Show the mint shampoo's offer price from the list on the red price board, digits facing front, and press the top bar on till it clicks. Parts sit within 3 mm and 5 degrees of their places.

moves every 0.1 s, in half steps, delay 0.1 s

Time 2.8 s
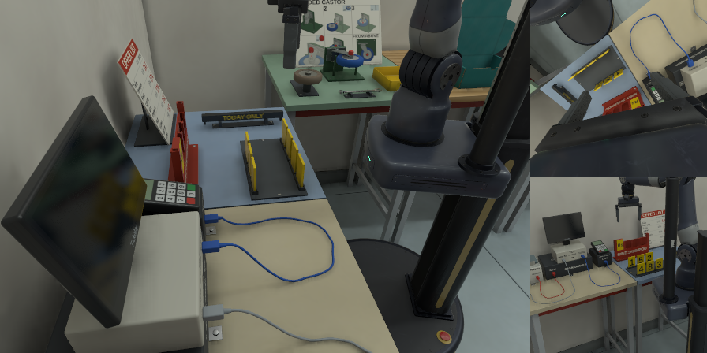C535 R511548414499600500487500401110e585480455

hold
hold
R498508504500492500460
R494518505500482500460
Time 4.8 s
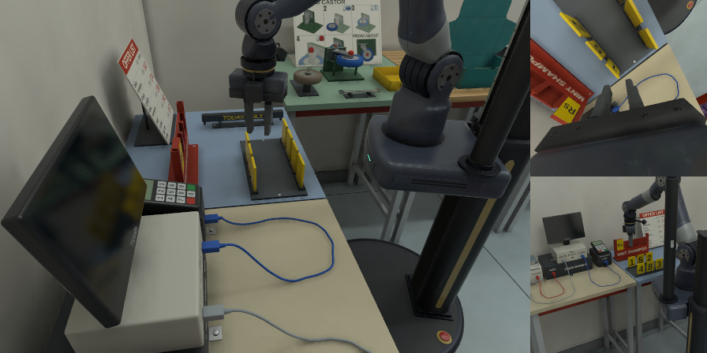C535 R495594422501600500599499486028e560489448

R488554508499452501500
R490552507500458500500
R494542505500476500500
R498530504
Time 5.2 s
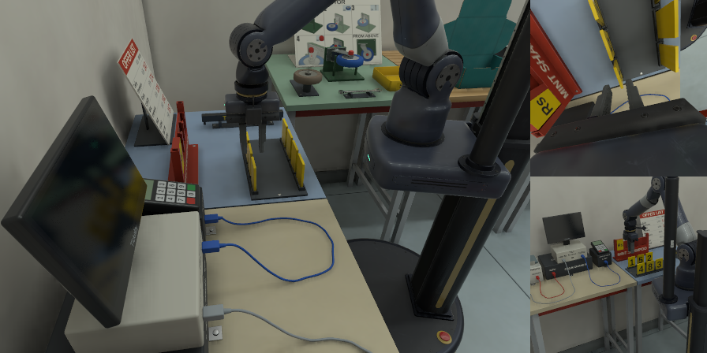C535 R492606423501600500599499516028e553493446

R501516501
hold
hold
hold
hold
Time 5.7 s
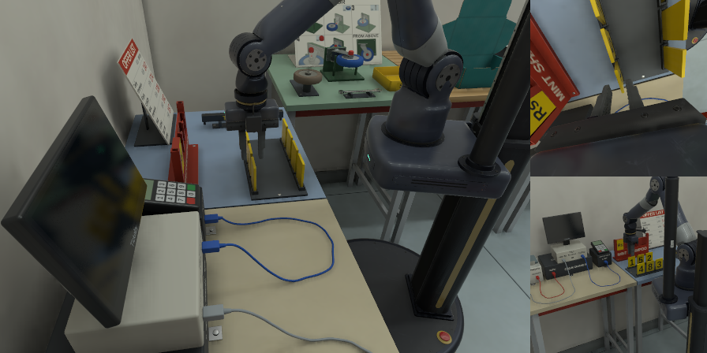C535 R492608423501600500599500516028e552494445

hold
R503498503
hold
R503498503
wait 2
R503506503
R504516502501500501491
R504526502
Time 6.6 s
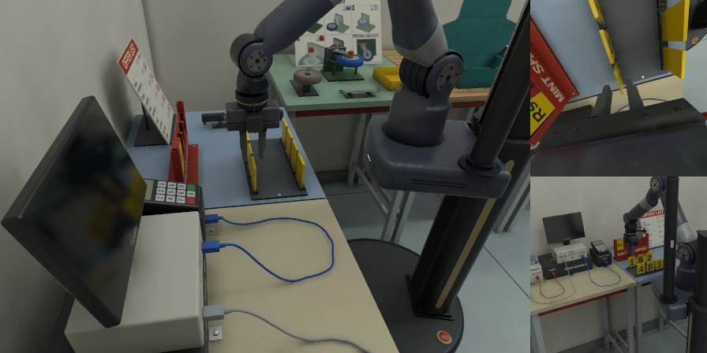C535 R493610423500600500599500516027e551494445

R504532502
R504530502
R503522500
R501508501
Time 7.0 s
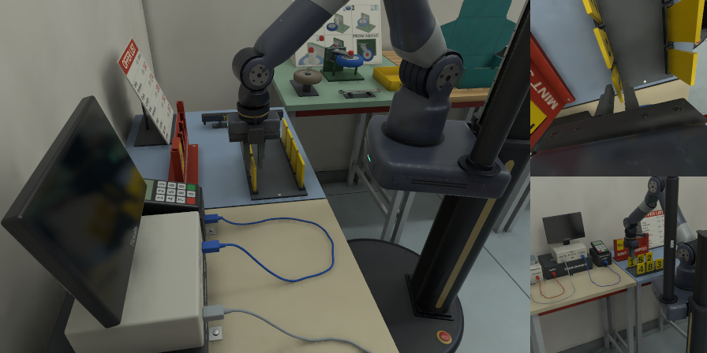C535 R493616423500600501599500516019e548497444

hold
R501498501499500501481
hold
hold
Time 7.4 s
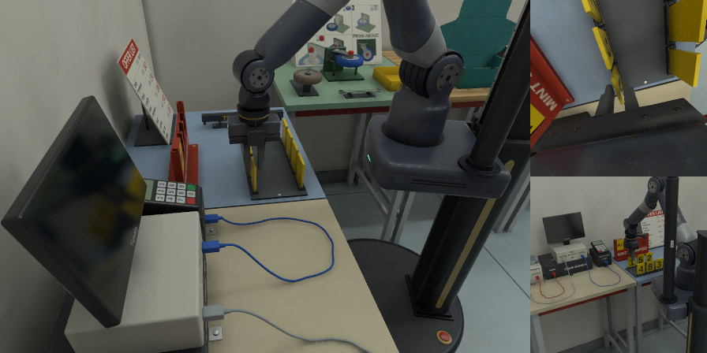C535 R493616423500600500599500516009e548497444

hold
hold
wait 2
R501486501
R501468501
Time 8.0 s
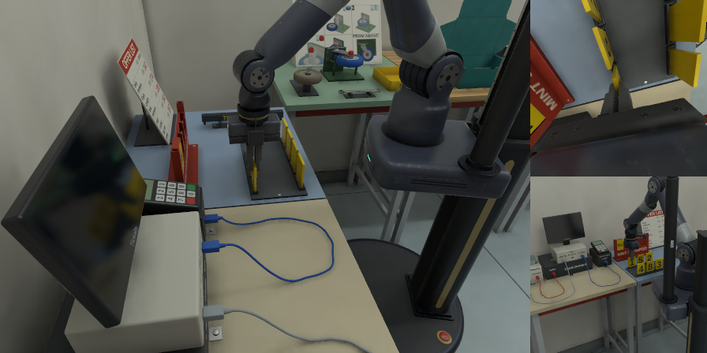C535 R493616423499600500599501516005e549496444

R496444504
R487424507
R466418513
R444424519
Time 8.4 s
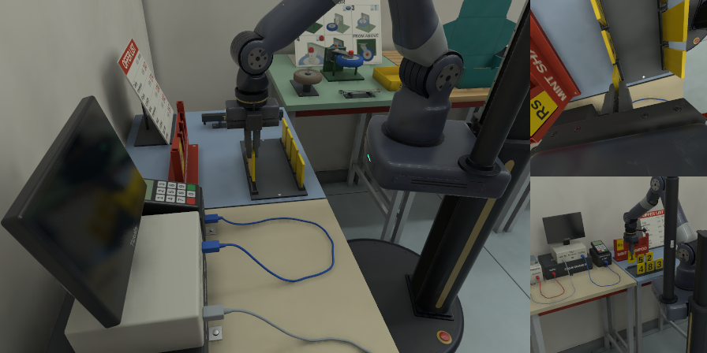C535 R491603424499600500599501516005e554492447

R427434524
R423444526
R417444526
R417448526500498500500
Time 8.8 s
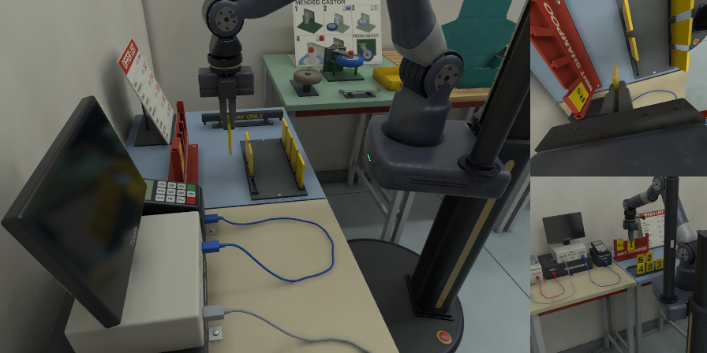C535 R475588429500600500599500516005e548496450

R412454520
R412466511
R422492502
R438518495
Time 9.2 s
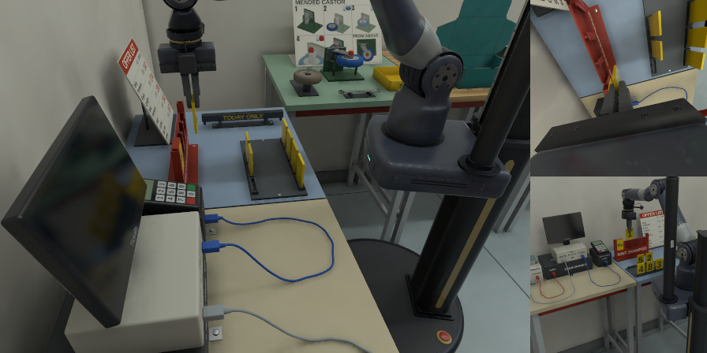C535 R455580433500600500599500516005e535508449

R463528496
R487526498
R500514500
hold
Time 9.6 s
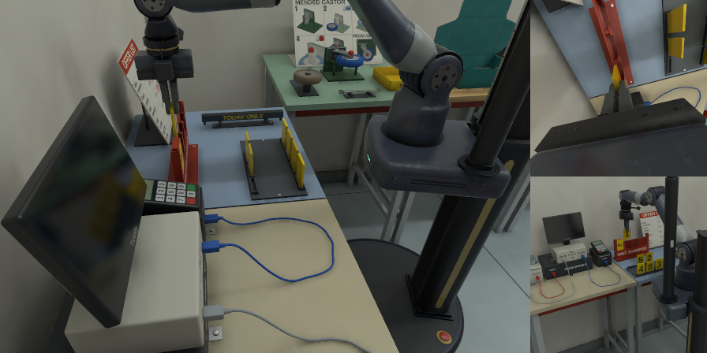C535 R448585432500600500599500516005e530514449

hold
hold
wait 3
R506504503500502500500
R507512504500504500500
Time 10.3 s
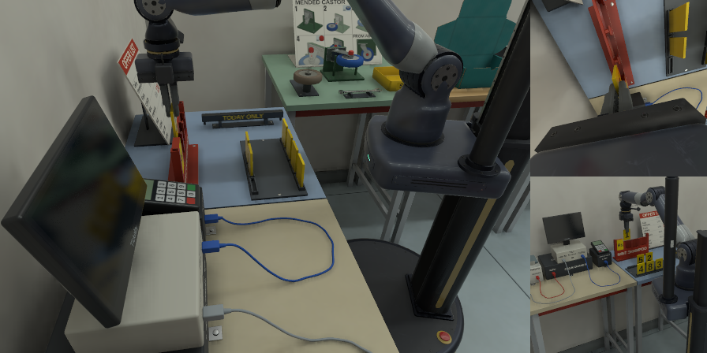C535 R448586432500600500599500516005e530513449

R507520504
R503528503
R501542501
R503550503
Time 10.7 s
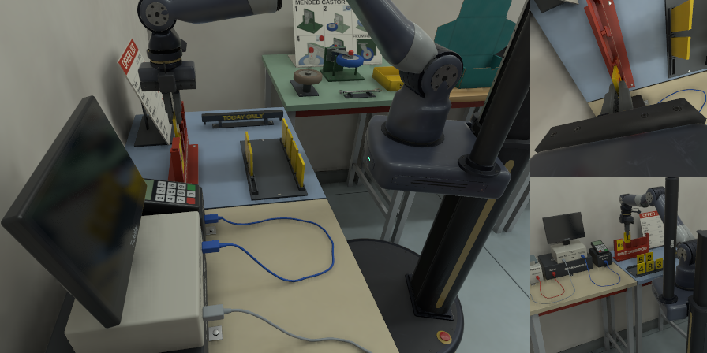C535 R448593432500600500599500515005e529515448

R503542503
R503532500
R503518500
hold
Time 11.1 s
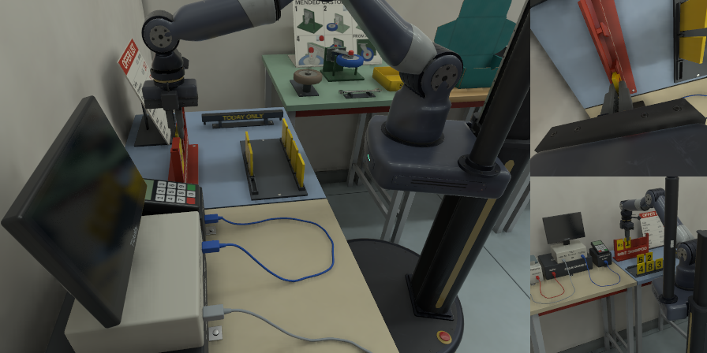C535 R448600432500600500599500515005e528516448

hold
R501502501
R503500503500500500511
R503498503
hold
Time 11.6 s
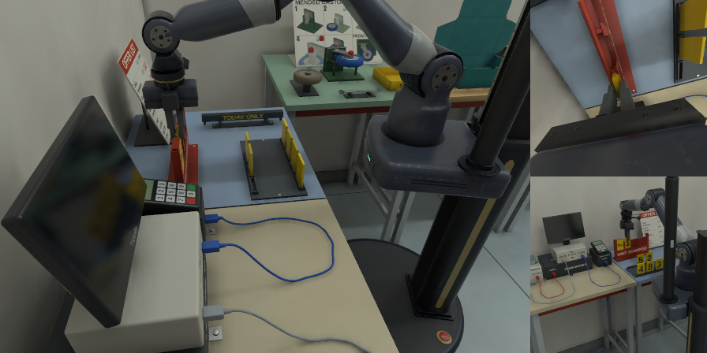C535 R448600432500600500599500515016e528516448

R503496500
R503494500500500500512
R503484500
R506470503
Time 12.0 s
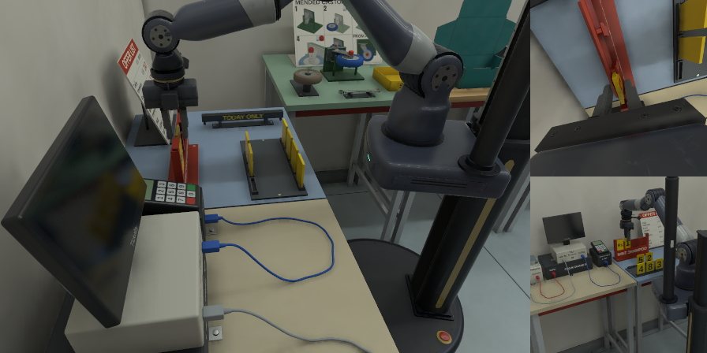C535 R448599432500600500599500515028e528516448

R524456511
R546452520
R571474529
R591500538
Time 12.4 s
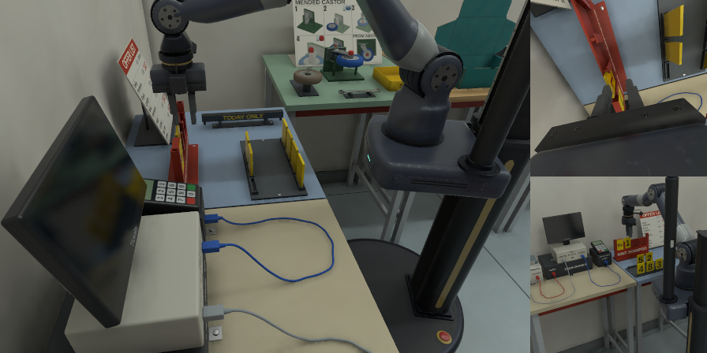C535 R458591436500600500599500515028e536505451

R598510543
R596512541500498500500
R598512540
R599512541
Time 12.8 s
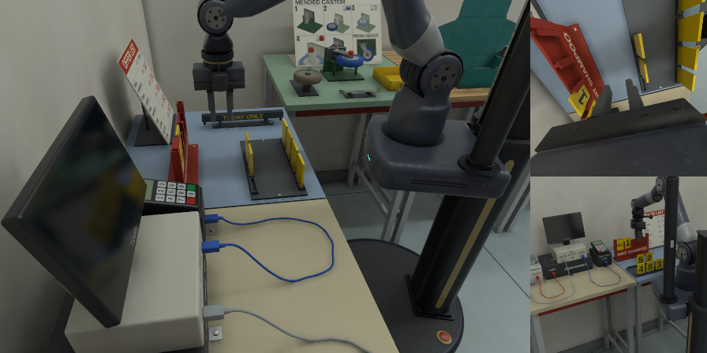C535 R479594444499600500599501516028e551493456

R599512541
R599512541
R595514540
R595518540
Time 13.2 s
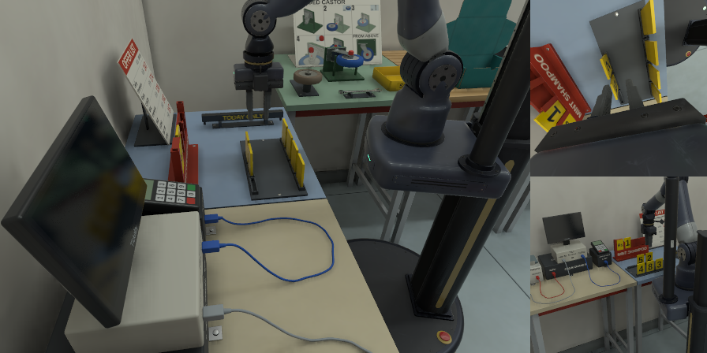C535 R500598453499600500599501516028e565485460

R585528535
R575538531
R548538519
R520528509
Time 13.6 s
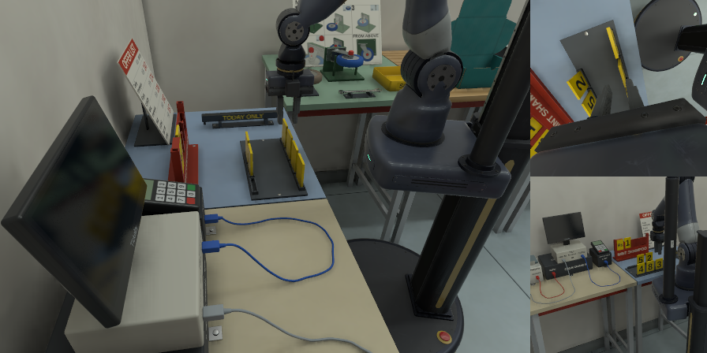C535 R516605459499600500599501516028e571483462

R506516503
R501504501
hold
R501500501
hold
R503508500
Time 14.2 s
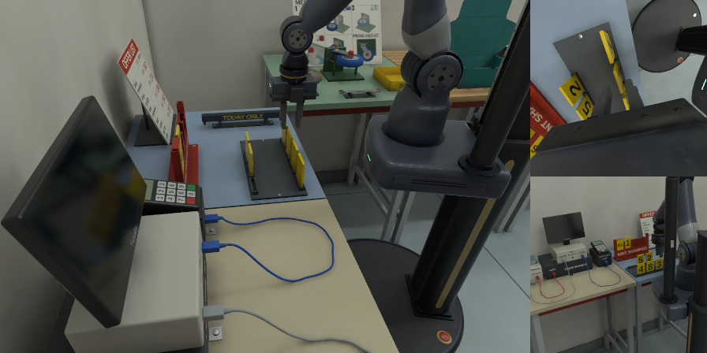C535 R516607460500600500599500516028e570483462

R501518499500500500491
R501528499
R503534500
R501532501
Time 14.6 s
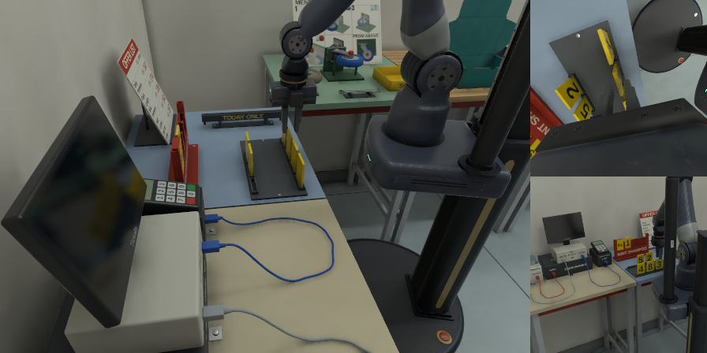C535 R517612459500600500599500516019e565485462

R500522500
R500510500
R501502501
hold
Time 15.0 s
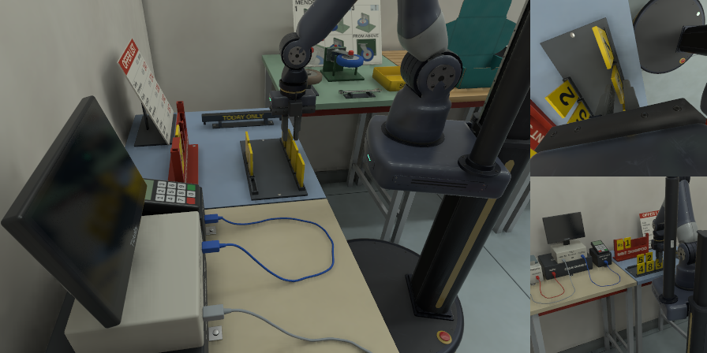C535 R516616459500600500599500516019e562487461

R501498501500500500481
hold
hold
hold
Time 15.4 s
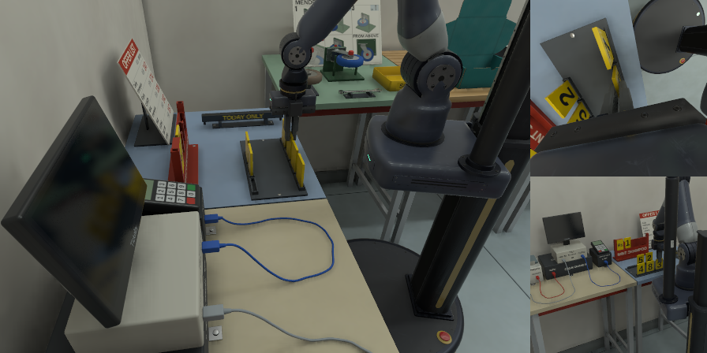C535 R516616459500600500599500516005e562487461

hold
R501488501
R500470500
R494444500
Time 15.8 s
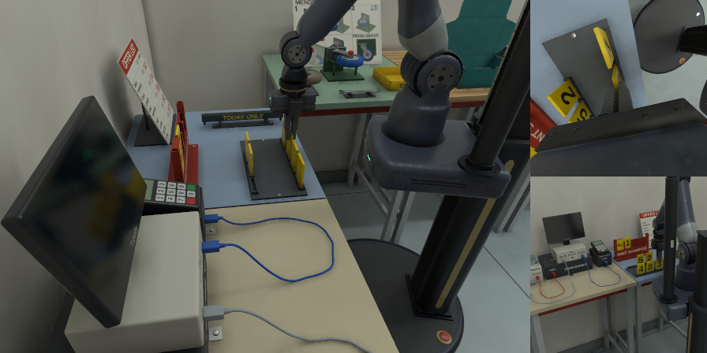C535 R516613459500600500599500516005e564485462

R483426497
R459426492
R433436486
R417452485
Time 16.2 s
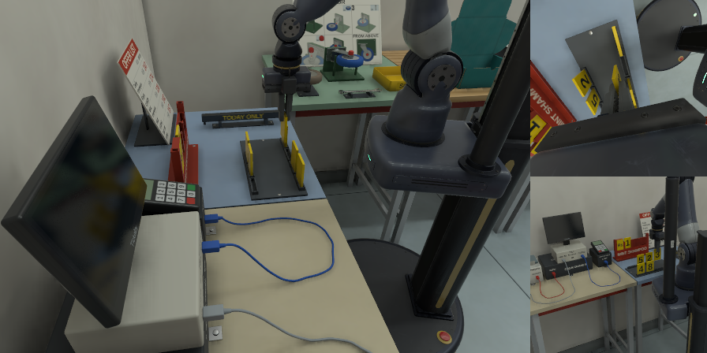C535 R508598457500600501599500516005e570483461

R409462484
R406466484
R406466481499500501500
R409466481
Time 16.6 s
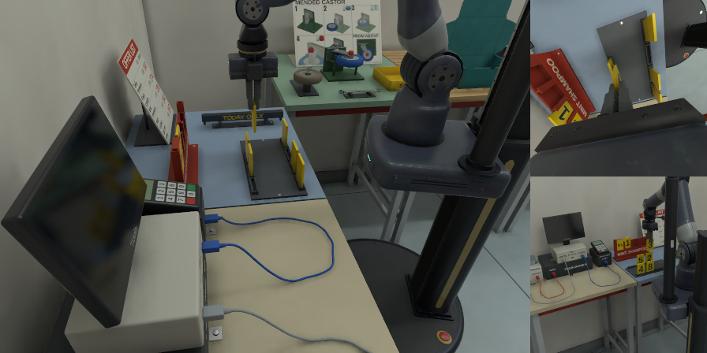C535 R487590454500600500599500516005e559488460

R406464481
R407466483
R407466483
R407472483
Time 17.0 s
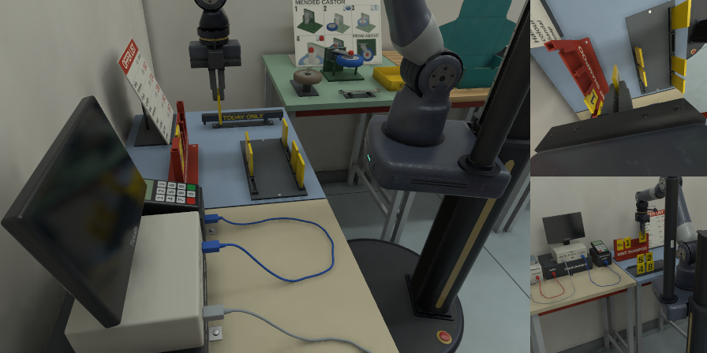C535 R466582450500600500599500516005e546496458

R406478484
R420500487
R438518489
R462526495
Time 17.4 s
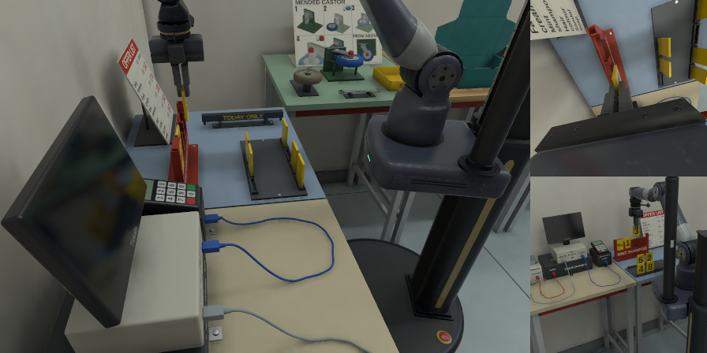C535 R448582447500600500599499516005e531510456

R487526498
R500514500
hold
R503500503
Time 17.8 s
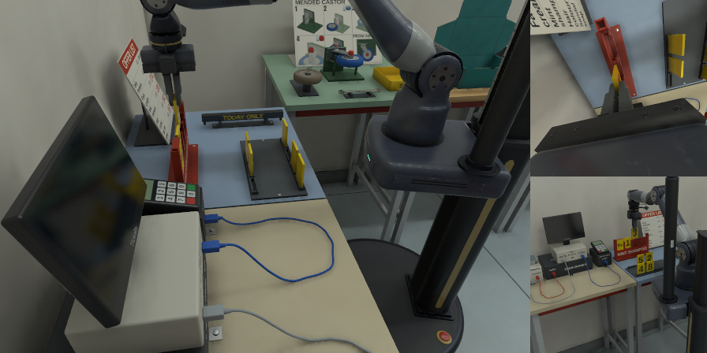C535 R446586446500600500599500516005e529513455

hold
hold
R501504501
R500512503
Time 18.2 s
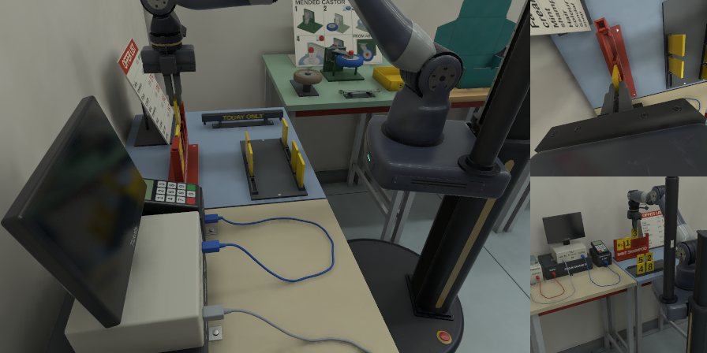C535 R446586446500600500599500516005e529513455

R501522501
R503530503
R501540501
R501548501
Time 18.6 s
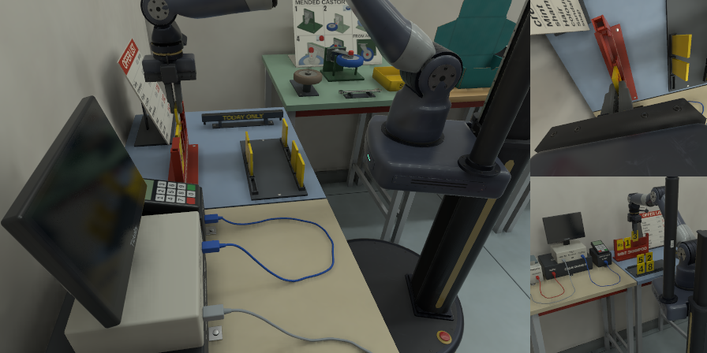C535 R446593447500600500599500516005e528515455

R503542500
R503532500
R501516501
hold
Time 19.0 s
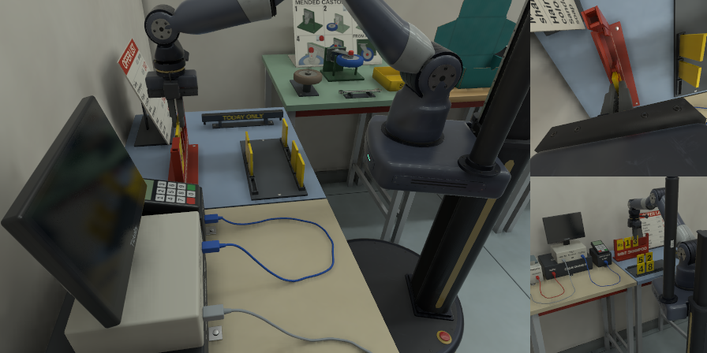C535 R446600446500600500599500516005e526516455

R501506501
hold
hold
R501502501
R503500503500502500511
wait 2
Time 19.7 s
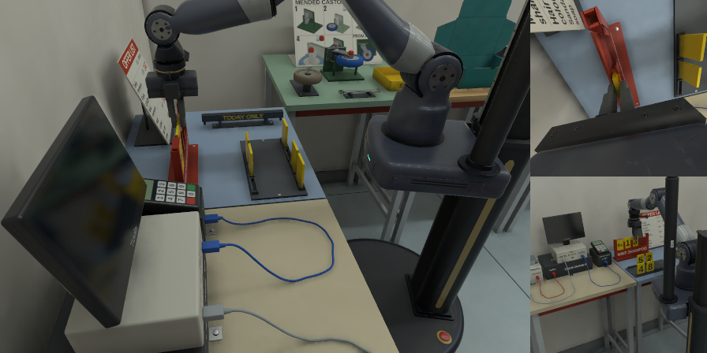C535 R446600447500600501599500515016e526516455

R503496500
R503494500500500500512
R503484500
R506470500
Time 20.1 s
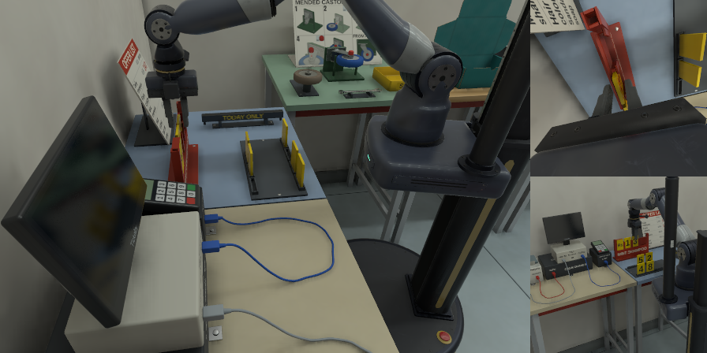C535 R446599446500600501599500515028e527516455

R525456501
R550454500
R576474500
R596500497499498499500
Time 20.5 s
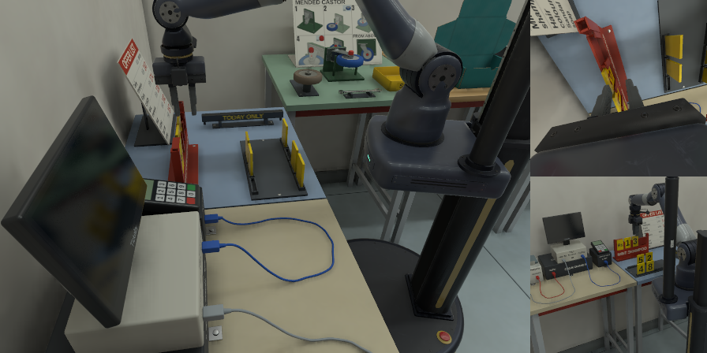C535 R456591446500600500599500515028e536505455

R605510498
R606512499
R606512499500500500500
R608512498
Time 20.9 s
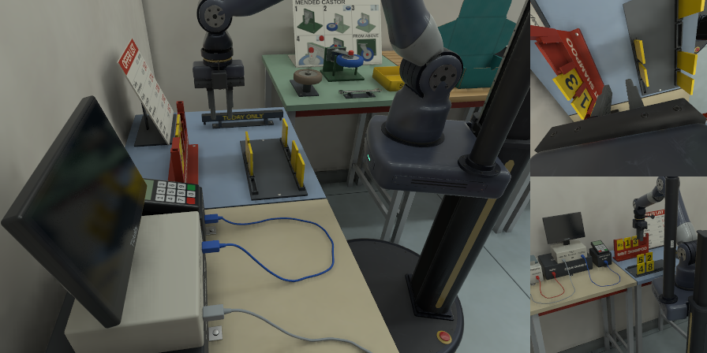C535 R479594445500600500599500516028e551493456

R605512498
R603512499
R606514499
R605518498
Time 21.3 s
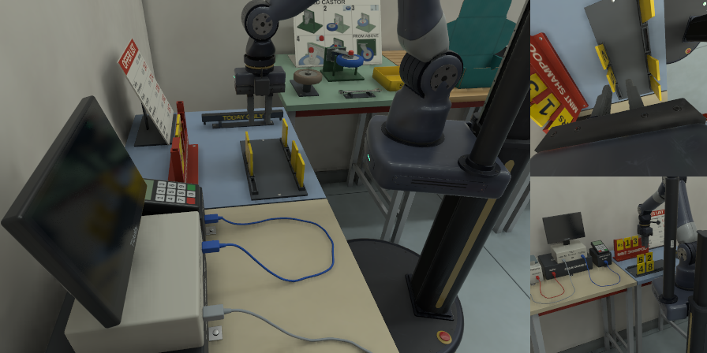C535 R502598444500600500599500516028e566485457

R592528499
R578536498
R548536499
R523530501
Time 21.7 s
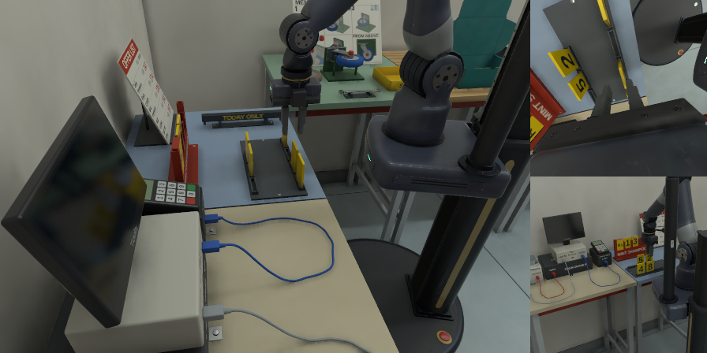C535 R518605444500600500599500516028e572483457

R507516502
hold
R501500501500498500500
hold
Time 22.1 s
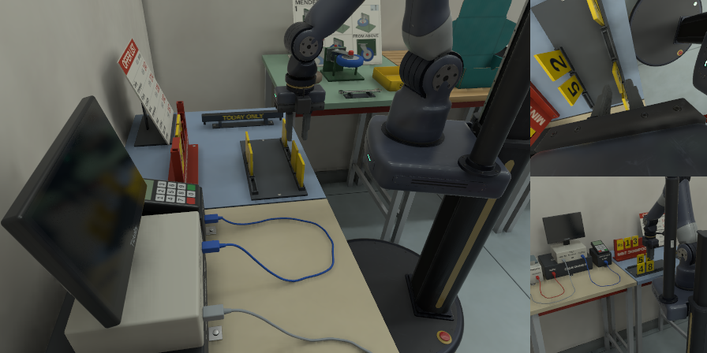C535 R519607444500600500599500516028e571483456

hold
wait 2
R500508500
R500518500500502500491
R500528500
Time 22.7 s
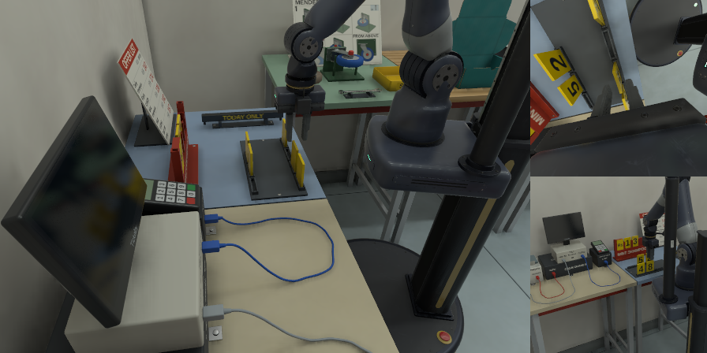C535 R519609444500600500599500516028e569484456

R500534500
R500532500
R501522501
R501510501
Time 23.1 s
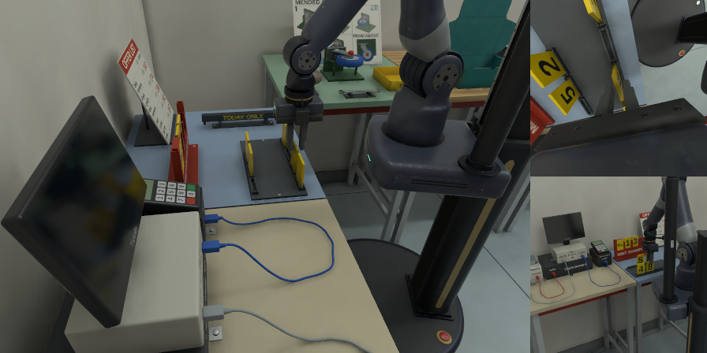C535 R519616443500600500599500516019e563486454

hold
hold
R501498501500500500481
hold
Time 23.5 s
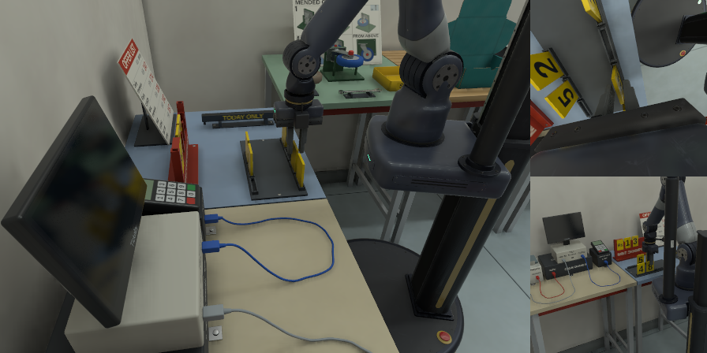C535 R519616443500600500599500516018e563487454

hold
hold
R501496501
R501484501
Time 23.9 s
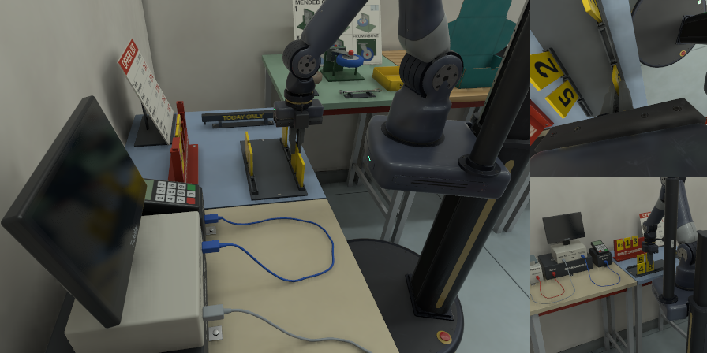C535 R519616443500600500599500516005e563486454

R500468503
R491442505
R477422508
R451426515
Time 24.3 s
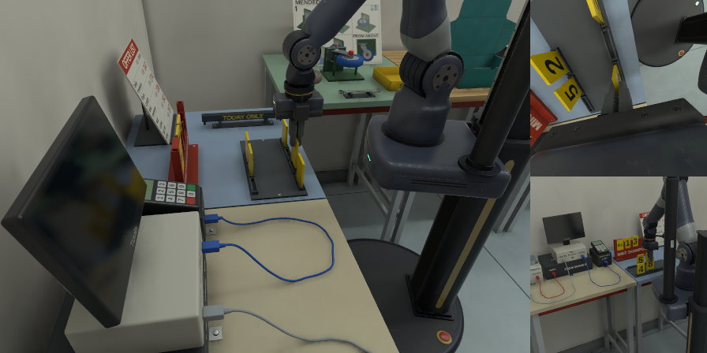C535 R517607444500600500599500516005e572483457

R427444522
R410456527
R406464531
R403466531
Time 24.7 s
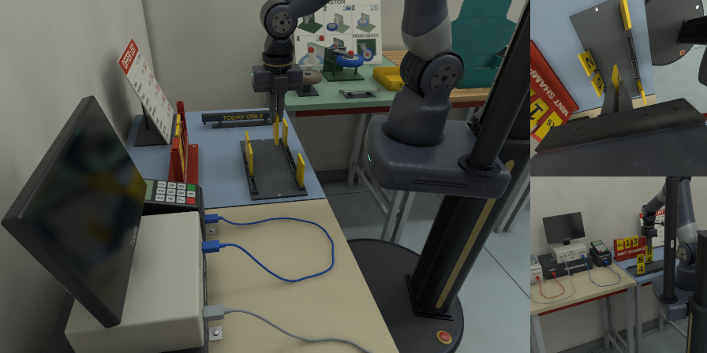C535 R501594449501600500599499516005e565485459

R404466529
R403466531
R403468531
R404468529
